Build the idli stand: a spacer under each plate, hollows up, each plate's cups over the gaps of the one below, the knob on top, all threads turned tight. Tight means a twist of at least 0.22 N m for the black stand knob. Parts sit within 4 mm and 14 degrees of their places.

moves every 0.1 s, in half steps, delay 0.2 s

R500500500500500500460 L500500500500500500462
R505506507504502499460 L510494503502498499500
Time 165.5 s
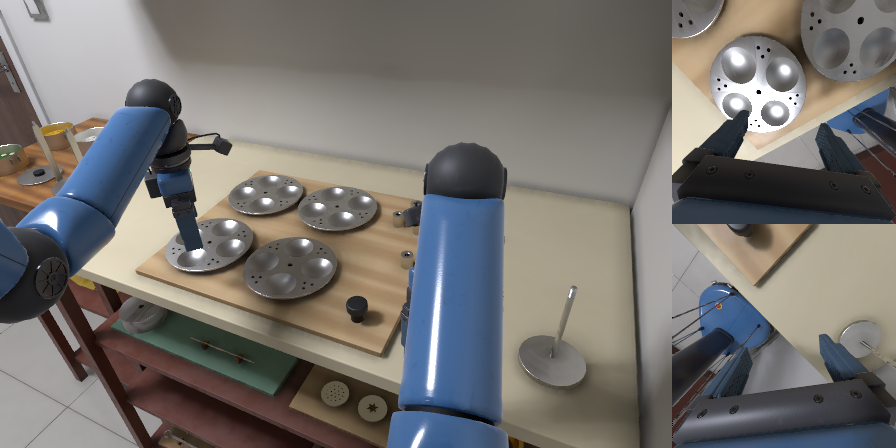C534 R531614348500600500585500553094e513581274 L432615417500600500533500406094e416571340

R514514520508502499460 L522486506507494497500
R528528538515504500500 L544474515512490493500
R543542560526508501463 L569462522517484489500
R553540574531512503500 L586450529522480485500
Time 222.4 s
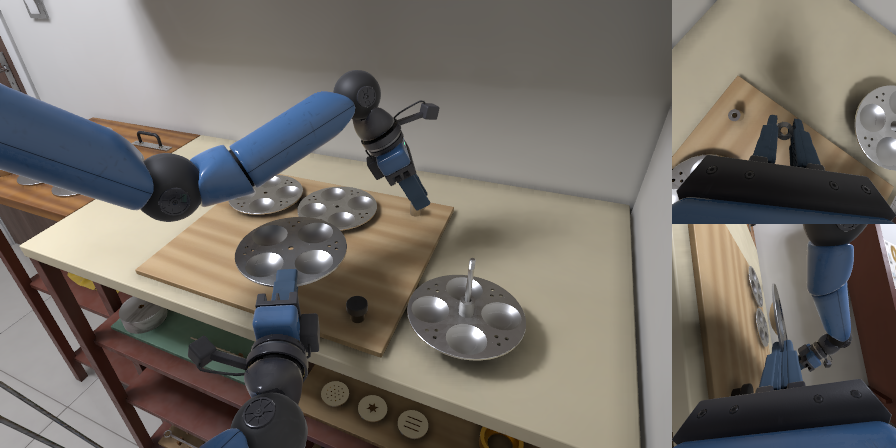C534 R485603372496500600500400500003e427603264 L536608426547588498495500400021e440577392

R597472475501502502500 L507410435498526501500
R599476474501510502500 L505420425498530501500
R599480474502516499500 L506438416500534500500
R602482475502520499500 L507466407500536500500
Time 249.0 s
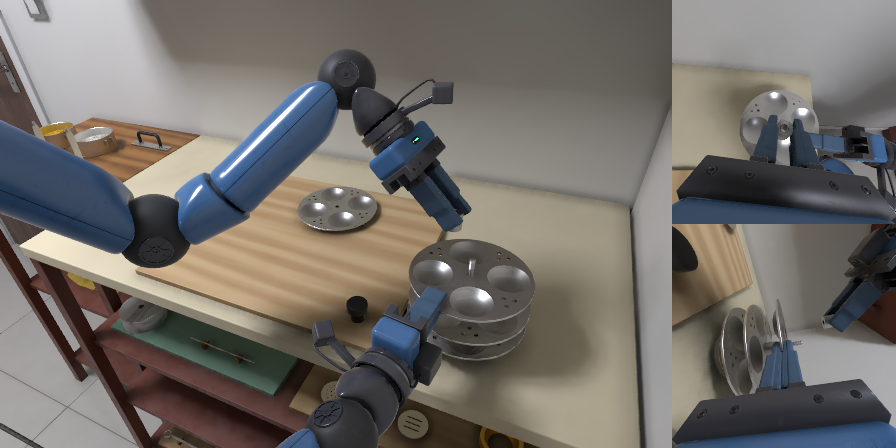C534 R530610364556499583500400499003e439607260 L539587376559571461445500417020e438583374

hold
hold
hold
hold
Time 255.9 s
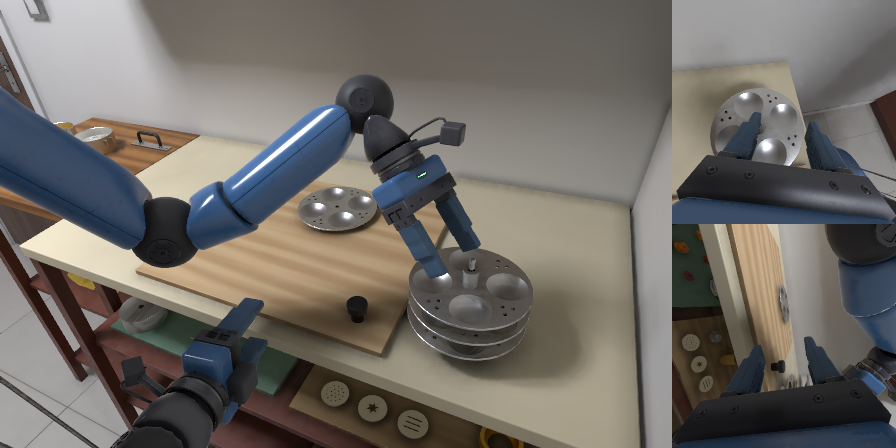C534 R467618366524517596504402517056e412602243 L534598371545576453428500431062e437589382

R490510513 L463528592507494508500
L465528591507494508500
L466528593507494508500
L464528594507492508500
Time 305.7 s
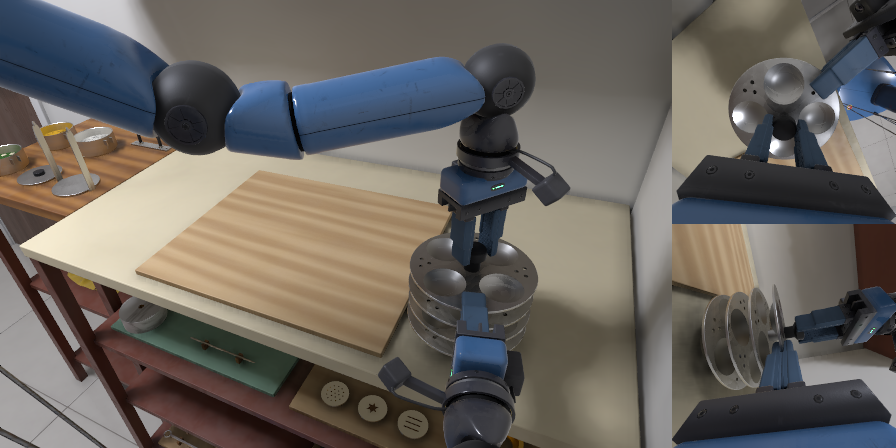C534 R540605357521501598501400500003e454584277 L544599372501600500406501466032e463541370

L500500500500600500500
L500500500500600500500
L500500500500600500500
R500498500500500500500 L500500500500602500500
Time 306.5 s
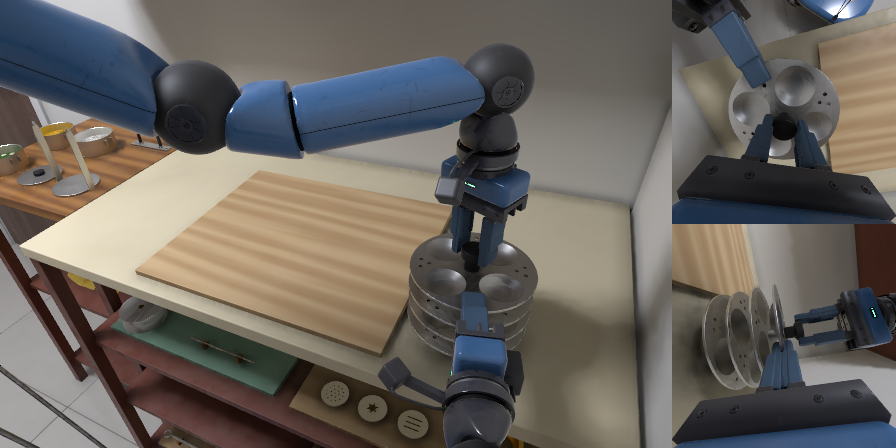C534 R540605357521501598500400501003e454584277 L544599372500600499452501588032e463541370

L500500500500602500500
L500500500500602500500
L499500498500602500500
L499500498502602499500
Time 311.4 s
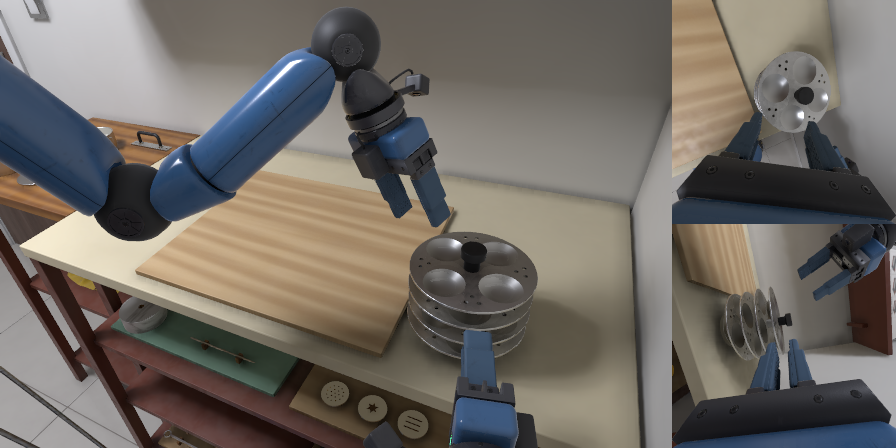C534 R536601337521501598501400501017e445586271 L524584377543590491555467423060e430575373

L494498500
hold
L502500499500500500500
hold
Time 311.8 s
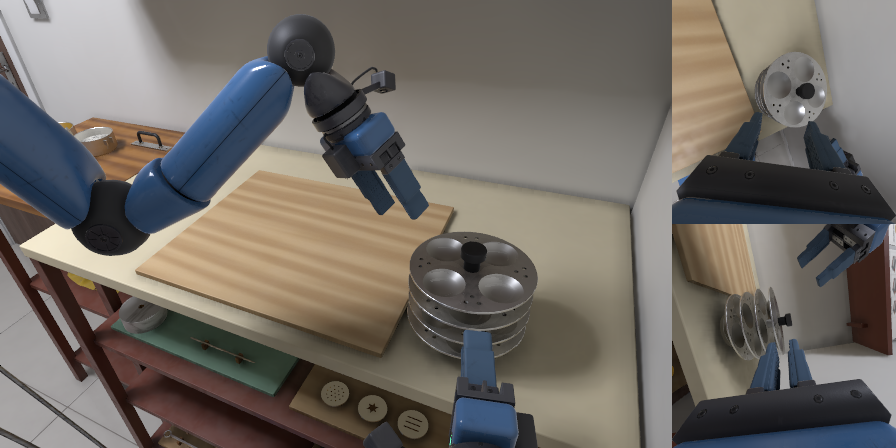C534 R536601337521501598501400501017e445586271 L520583378548587490552462424060e427577374

hold
hold
hold
hold
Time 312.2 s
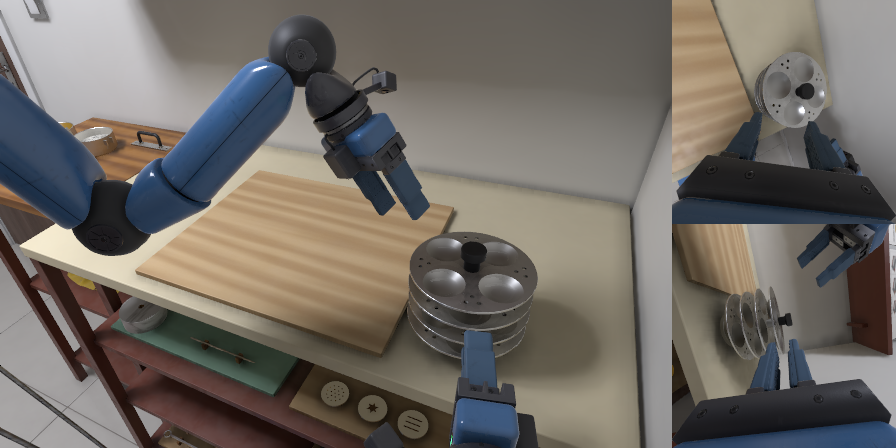C534 R536601337521501598501400501017e445586271 L520583378548587490552462424060e427577374

hold
hold
hold
hold
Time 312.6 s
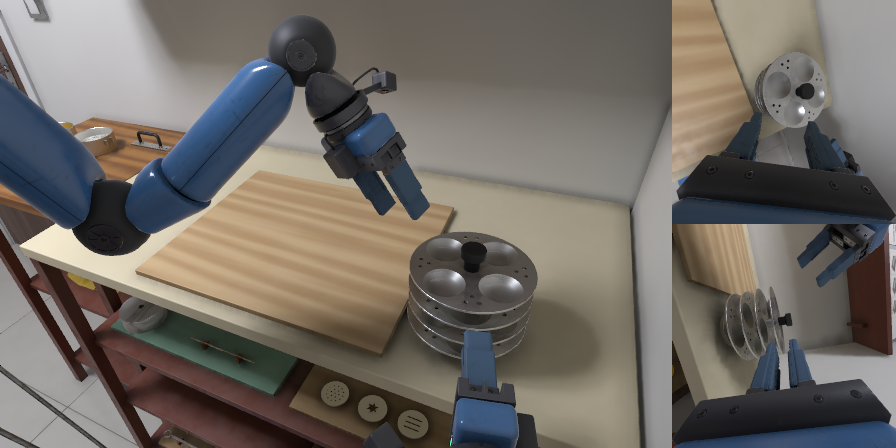C534 R536601337521501598501400501017e445586271 L521583378548587490552462424060e427577374

hold
hold
hold
hold
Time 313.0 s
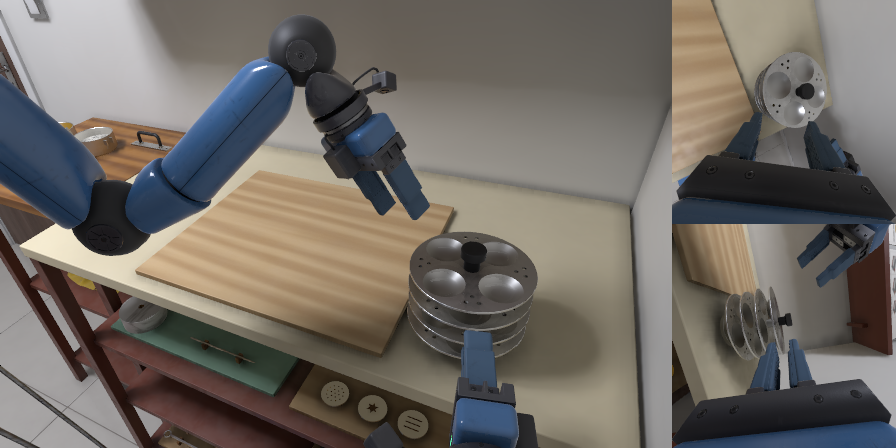C534 R536601337521501598501400501017e445586271 L521583378548587490552462424060e427577374

done
